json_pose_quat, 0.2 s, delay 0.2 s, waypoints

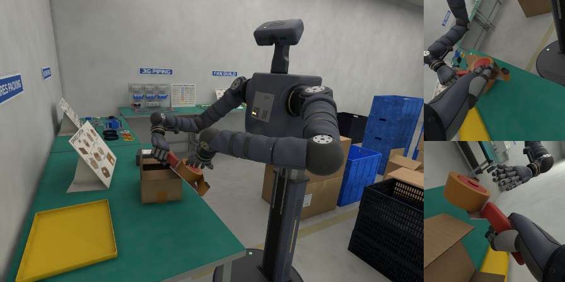R 531 -153 203, 36 16 -92, -16 98 11, 0, tips 37 62 103, 20 38 75, 5 37 73, -10 38 58, -22 37 55. L 440 81 215, 21 -5 -98, 38 93 3, 29, tips 56 -104 74, 26 -143 97, 4 -153 102, -18 -145 97, -39 -120 88. Base. Camera 773 795 625, -45 -84 -30, -89 45 5
{"right": {"position": [0.531, -0.153, 0.203], "rotation": [0.190, -0.067, 0.977, 0.069], "gripper": 0.000, "thumb": [0.037, 0.062, 0.103], "index": [0.020, 0.038, 0.075], "middle": [0.005, 0.037, 0.073], "ring": [-0.010, 0.038, 0.058], "little": [-0.022, 0.037, 0.055]}, "left": {"position": [0.440, 0.081, 0.215], "rotation": [0.109, 0.192, 0.975, -0.005], "gripper": 0.029, "thumb": [0.056, -0.104, 0.074], "index": [0.026, -0.143, 0.097], "middle": [0.004, -0.153, 0.102], "ring": [-0.018, -0.145, 0.097], "little": [-0.039, -0.120, 0.088]}, "base": [0.000, 0.000, 0.000]}

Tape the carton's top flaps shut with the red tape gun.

{"right": {"position": [0.509, -0.240, 0.269], "rotation": [0.249, -0.122, 0.961, 0.004], "thumb": [0.034, 0.073, 0.097], "index": [0.021, 0.045, 0.053], "middle": [0.006, 0.041, 0.052]}, "left": {"position": [0.449, 0.054, 0.222], "rotation": [0.146, 0.120, 0.982, -0.011], "index": [0.027, -0.143, 0.098], "little": [-0.040, -0.123, 0.085]}, "base": [-0.001, 0.000, 0.001]}
